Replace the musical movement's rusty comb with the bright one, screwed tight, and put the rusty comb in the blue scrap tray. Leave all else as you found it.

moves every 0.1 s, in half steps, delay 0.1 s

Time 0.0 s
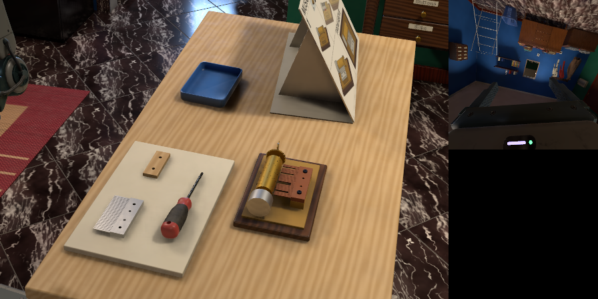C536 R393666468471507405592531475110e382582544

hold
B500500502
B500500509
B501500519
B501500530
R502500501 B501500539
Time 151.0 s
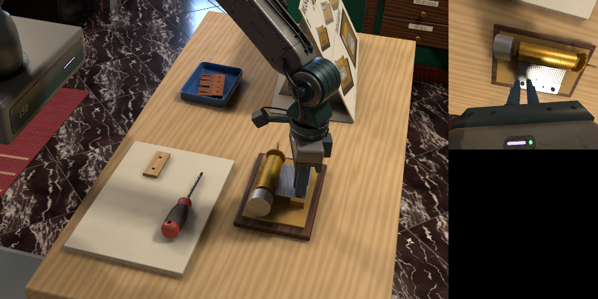C536 R545713514500600500485500599013e480610554

R500500500500380500500
R500498500500380500500
R500500500502380501500
R498500499502380501500
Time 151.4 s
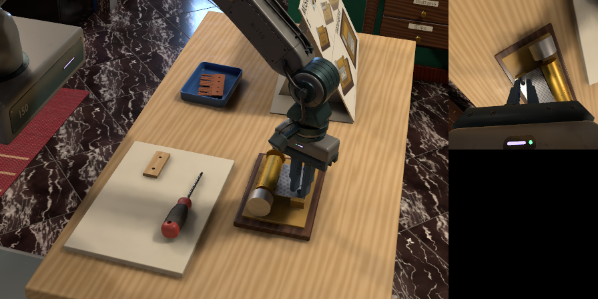C536 R545713514500600500413500550013e479607547

R500500500502380501500
R500498500502380501500
R500498500503380499500
R500500500503380499500
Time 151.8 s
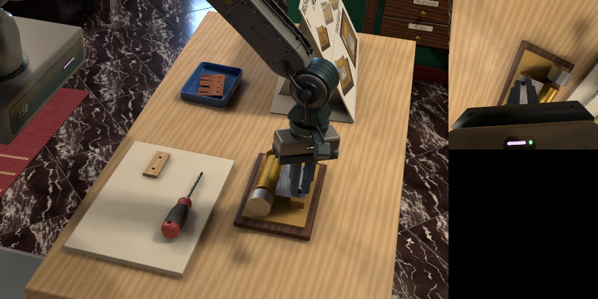C536 R545713514500600500407500464013e477606540

R500500500500380500500
R500500500500380500500
R499500502502380501500
R498500499502380501500
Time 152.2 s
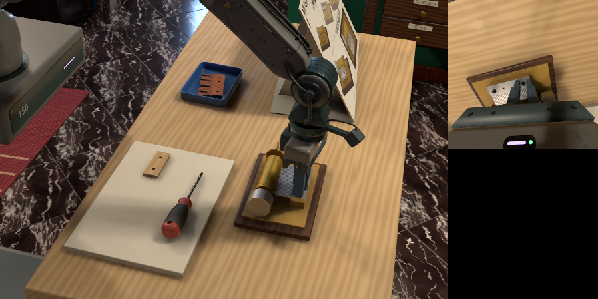C536 R545712514500600500470500405013e474606534

R500500500500380500500
R500500500501380498500
R500500500503380499500
R500500500502380501500
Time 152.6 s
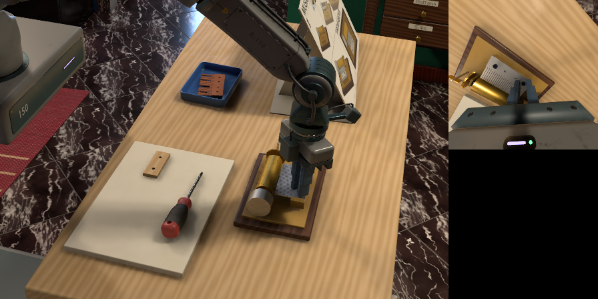C536 R545712514500600500555500417013e472606527

R500500500500380500500
R500500500500380500500
R500500500500380500500e489516465
R500500500502380501500
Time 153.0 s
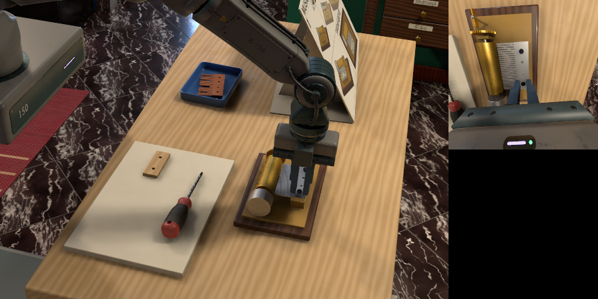C536 R545712514500600500600500491013e470609521

R500500500503380499500
R500500500503380499500
R500500500501380498500
R500500500500380500500
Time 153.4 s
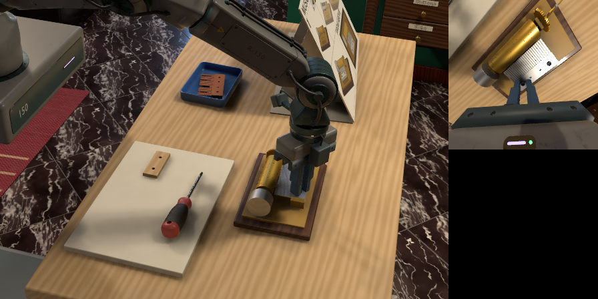C536 R545712514500600500570500572013e468612514

R499500502500388500500
R500500500500428500500
hold
hold
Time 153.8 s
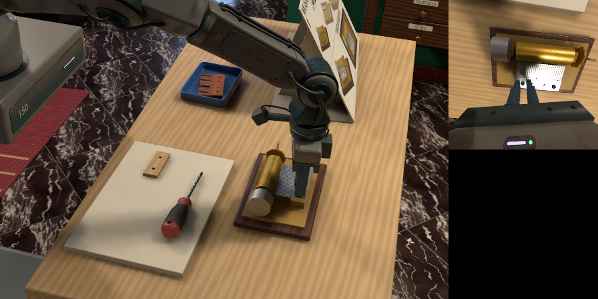C536 R545712514500600500502500600013e466615510

hold
R500498500500500500494
hold
hold
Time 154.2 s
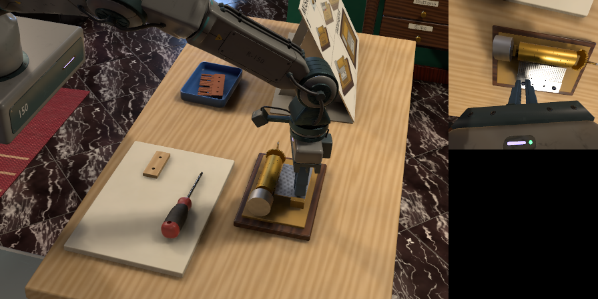C536 R545712513500600499501501600008e466615510

hold
R500500500500528500497
R500500500500574500500
R500500500500608500500
R500500500500618500500
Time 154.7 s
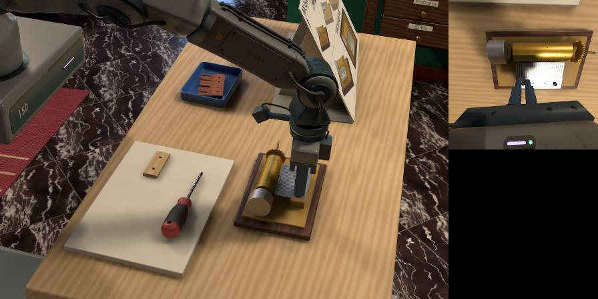C536 R545712513500600500525500597008e467614512

R500500500498620499500
R500500500497620501500
R500500500499622502500
R500500500500622500500
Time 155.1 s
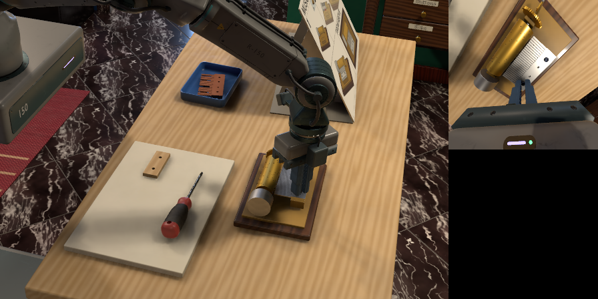C536 R545712513500600500591500542008e469610517

R500500500498620499500
R500500500497620501500
R500500500499620502500
R500500500499620502500e508494526
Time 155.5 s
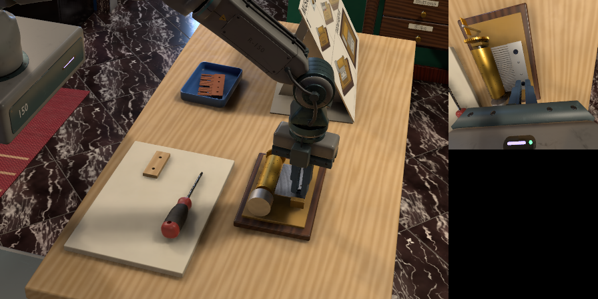C536 R545713514500600500589500455008e471607523

R500500500499620502500
R500500500497620501500
R500500500498620499500
R500500500498620499500
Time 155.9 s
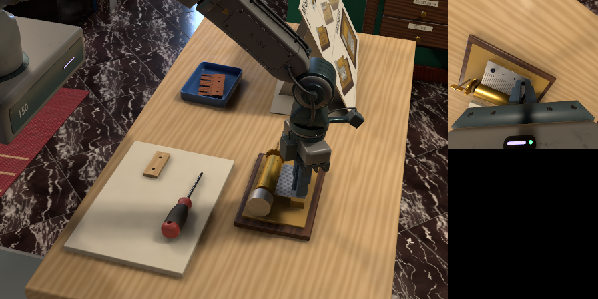C536 R545713514500600500521500402008e473606529

R500500500500620500500
R500500500499620502500
R500500500499620502500
R500500500498620499500
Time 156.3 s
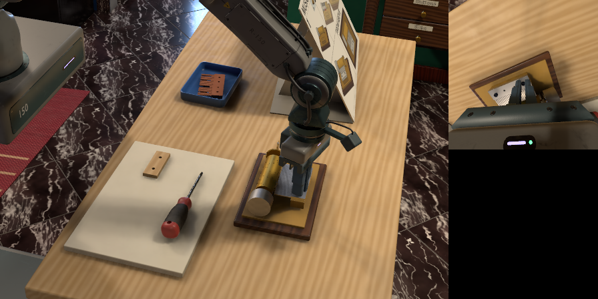C536 R545713514500600500437500422008e475606536

R500500500498620499500
R500500500497620501500
R500500500497620501500
R500500500498620499500
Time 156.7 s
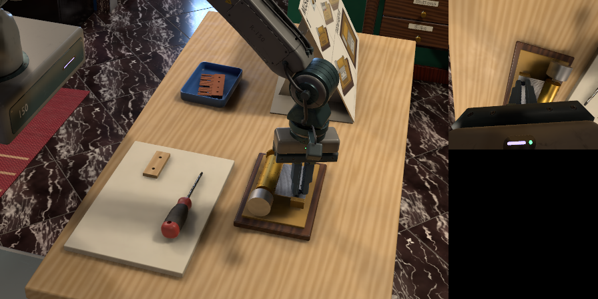C536 R545713514500600500400500501008e477607543

R500500500498620499500
R500500500500620500500
R500500500498620499500
R500500500498620499500
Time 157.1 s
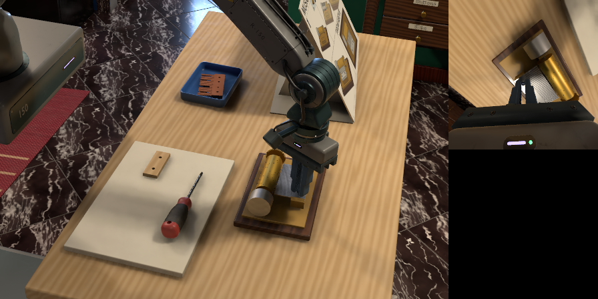C536 R545713514500600500438500578008e479609549

R500500500497620501500
R500500500499620502500
R500498500498594499500
R500498500498546499500
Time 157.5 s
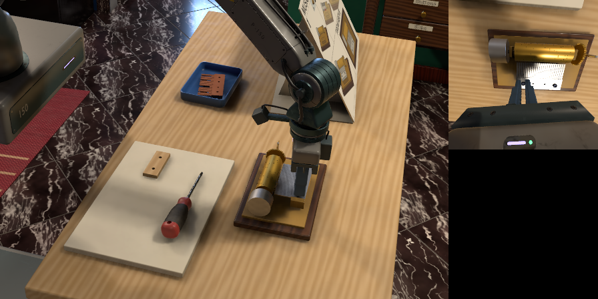C536 R545713514500600500522500598008e481612555

hold
hold
R500498500500500500500
hold
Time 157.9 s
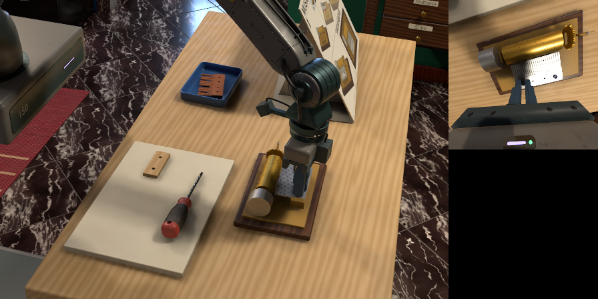C536 R545713514500600500541500591008e481612557

R500498500500474500506
R500498500500426500500
R500500500502392501500
R498500499502382501500
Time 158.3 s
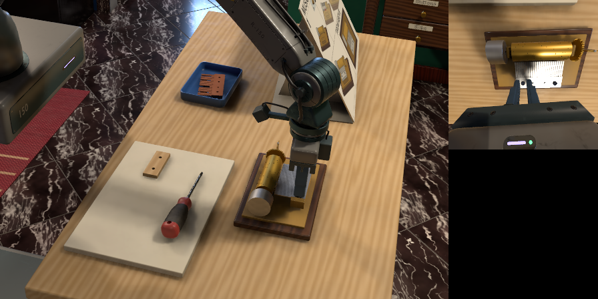C536 R545713514500600500507500600014e481611555

R498500499502380501500
R500500500501380498500
R500500500503380499500
R500500500502380501500
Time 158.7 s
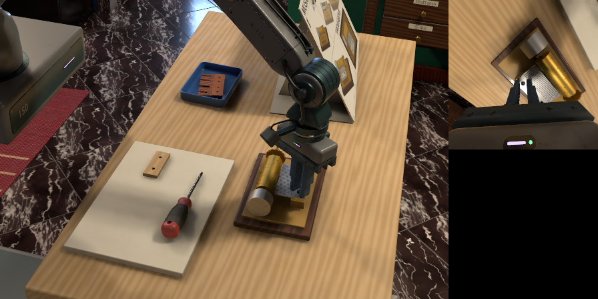C536 R545713514500600500427500569014e479608549

R500500500502382501500
R500500500500382500500
R498498499500380500500
R500498500502380501500
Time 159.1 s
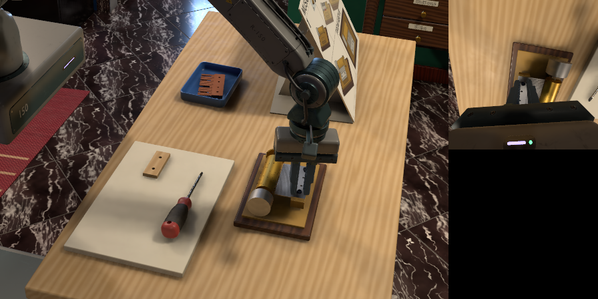C536 R545713514500600500401500487014e477607543

R500500500502380501500
R500502500502380501500
R500500500503382499500
R500500500503382499500
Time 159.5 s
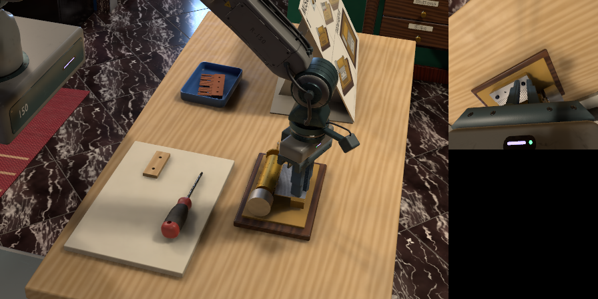C536 R545713514500600500448500415014e475606536

R498500499500380500500
R499500502500380500500
R499500502502380501500
R498500499502382501500
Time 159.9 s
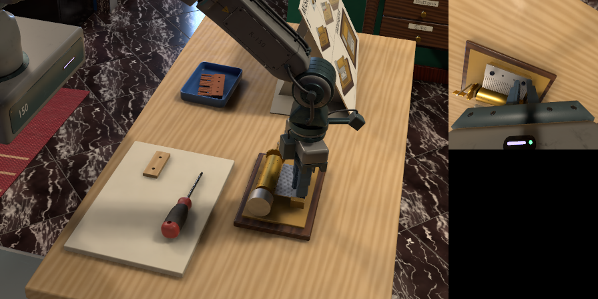C536 R545713514500600500533500406014e473606529

R501500498500382500500
R500500500501380498500
R500500500503380499500
R498500499502382501500
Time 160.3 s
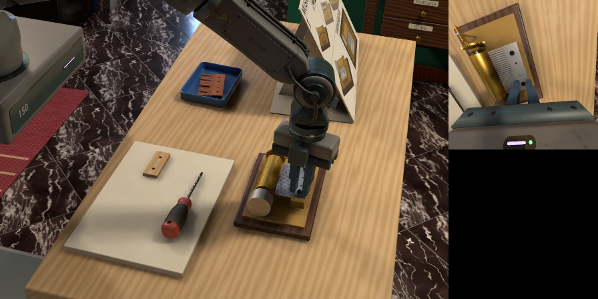C536 R545713514500600500594500466014e471608523

R500500500500382500500
R502500501501380498500
R500500500501380498500
R500500500500380500500
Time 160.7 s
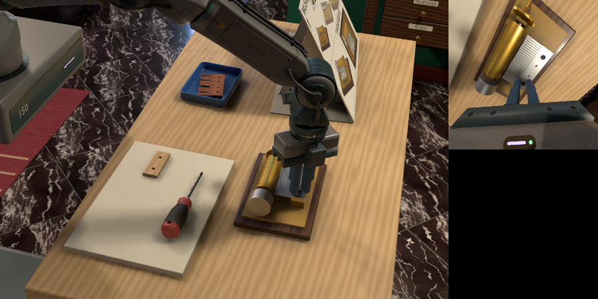C536 R545713514500600500586500551014e469610517

R500498500500406500500
R500500500500454500500
hold
hold
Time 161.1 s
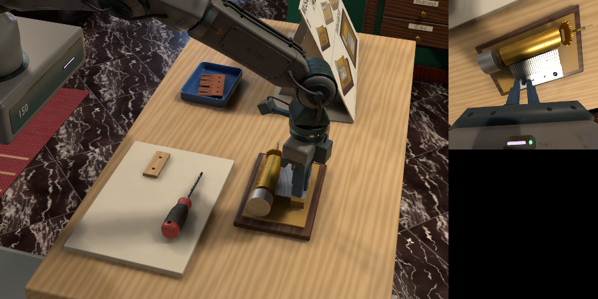C536 R545713513500600500547500588014e467613513

hold
R500500500500500500494
hold
R500500500500500500497
